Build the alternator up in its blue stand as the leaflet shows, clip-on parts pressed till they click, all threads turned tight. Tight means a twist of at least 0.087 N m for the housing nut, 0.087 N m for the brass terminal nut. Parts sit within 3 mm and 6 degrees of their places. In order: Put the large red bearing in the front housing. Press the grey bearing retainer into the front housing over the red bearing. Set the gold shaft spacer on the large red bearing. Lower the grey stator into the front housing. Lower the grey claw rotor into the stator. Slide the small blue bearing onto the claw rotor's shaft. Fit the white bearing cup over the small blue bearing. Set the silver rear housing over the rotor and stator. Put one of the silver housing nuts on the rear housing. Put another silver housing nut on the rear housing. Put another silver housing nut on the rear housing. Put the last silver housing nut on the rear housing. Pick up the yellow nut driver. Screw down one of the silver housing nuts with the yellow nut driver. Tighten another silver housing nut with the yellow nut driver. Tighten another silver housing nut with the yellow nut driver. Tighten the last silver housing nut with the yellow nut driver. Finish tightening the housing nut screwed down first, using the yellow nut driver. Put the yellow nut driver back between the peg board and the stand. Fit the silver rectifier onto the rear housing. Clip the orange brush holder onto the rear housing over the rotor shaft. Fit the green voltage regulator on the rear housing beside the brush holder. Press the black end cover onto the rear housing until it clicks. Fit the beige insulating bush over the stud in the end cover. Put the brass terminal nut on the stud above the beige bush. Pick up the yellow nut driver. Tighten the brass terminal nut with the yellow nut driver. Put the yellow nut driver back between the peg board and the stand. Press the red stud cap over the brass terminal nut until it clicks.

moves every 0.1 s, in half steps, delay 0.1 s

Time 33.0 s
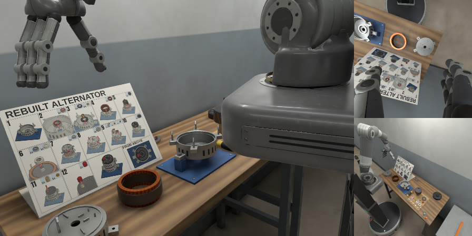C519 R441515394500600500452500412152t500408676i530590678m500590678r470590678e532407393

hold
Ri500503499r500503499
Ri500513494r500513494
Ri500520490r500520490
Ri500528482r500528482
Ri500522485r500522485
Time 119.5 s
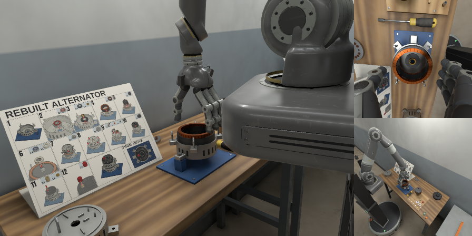C519 R511568455500600500573500432135t500420676i530579678m500578678r470579678e522415405

Rt500490500i500536483m500510500r500536483
Rt500493499i500526484r500527484
Ri500513490m500503500
Rr500506495
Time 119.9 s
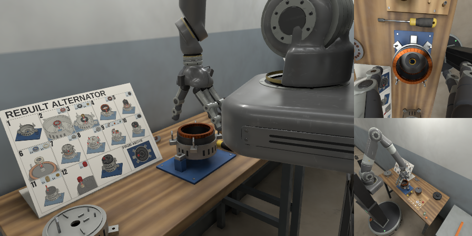C519 R511568455500600500573500432152t500409676i530620661m500590678r470619662e522415405

Ri500504496
Rt500504500i500502498m500496500
Rt500512500m500488500
R500496500t500512500
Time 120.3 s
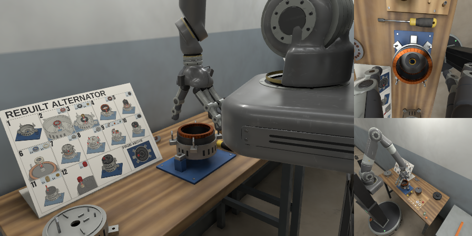C519 R511568455500600500573500432150t500412676i530622659m500585679r470625657e522415405

R500492500t500511499m500490499
R501488502t500508499m500490499
R504486505501496497500t500507500m500489500
R505484509503490497500t500506500m500488500
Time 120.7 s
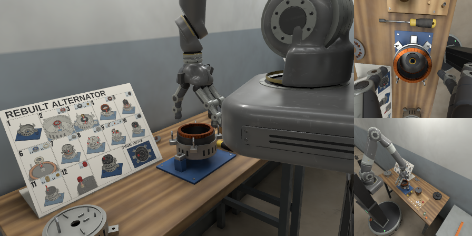C519 R511566455500600500573500432126t500423676i530622659m500573678r470625657e522414404

R508484512505484496500t500506500m500487500
R511482515507478496500t500507500m500488500
R513482521509472495500t500508500m500488500
R517484526511466494500t500508500m500488500
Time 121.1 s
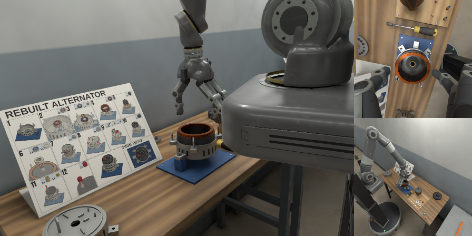C519 R513562459503600505583501444105t500430676i530622659m500558678r470625657e524412401

R521488531513460494500t500509500m500488500e518492498
R524490534515456493500t500509500m500488500e521492501
R526492536515456495500t500510500m500488500e523494501
R526494536518454496500t500510500m500488500
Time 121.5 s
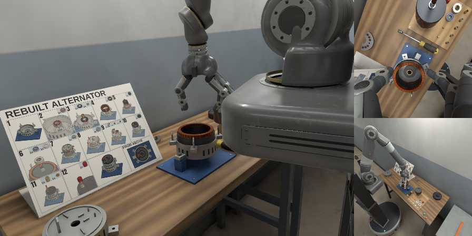C519 R518560466504599516596501473082t500439676i530622659m500544678r470625657e528410401

R526492536518454498500t500510500m500488500
R524492534516456499500t500510500m500488500
R522494529513464500500t500511500m500490500
R518496522511472501500t500512500m500495500
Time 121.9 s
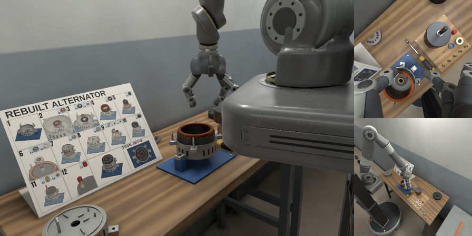C519 R523558474497596528600501508057t500450676i530622659m500530678r470625657e535409402

R514496518509474503500t500512500m500497500
R514496517508476504500t500512500
R514496518507480502500t500513500
R511496515507482502500t500503499i500502498m500495499
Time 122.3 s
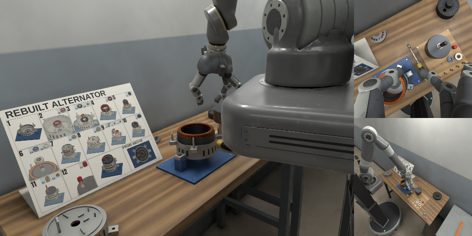C519 R526557479490594533596501527039t500463676i530622659m500526678r470625657e546409405

R509498514508482504500t500511497i500499500m500482494r500497503
R511498513506482504500t500502500i500502498m500499500r500500499
R511498515505482503500t500511498i500501499m500490497r500498502
R511498515506482504500t500501501m500510503r500502498
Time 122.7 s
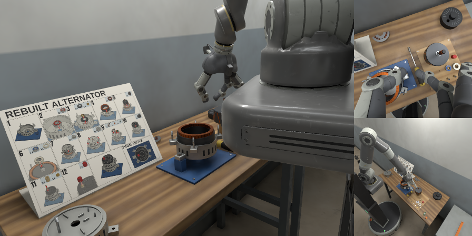C519 R529557483483592536591500542023t500472675i530619662m500518676r470623658e559409408

R511498513506482504500i500505496
R513496515506482504500
R511496515506480504500r500502498e560514510
R510498518506480504500i500502498
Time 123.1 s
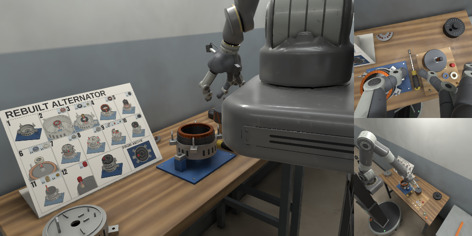C519 R531556485476590537585501553028t500473676i530623659m500525678r470622659e569411410

R514498523508474506500
R518496524509470508500i500501499
R520494523508472510500e594538503
R515496520507476508500
